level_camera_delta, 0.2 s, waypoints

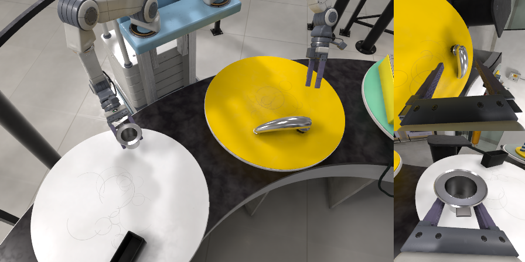R -233 924 510, 50 44 -75, -83 0 -55, 59. L 461 836 720, -8 70 -71, 0 -71 -71, 80. Camera 1085, 1 86 52, 100 -1 0

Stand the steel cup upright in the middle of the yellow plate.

R658502559500470500490 L500500500500500499500
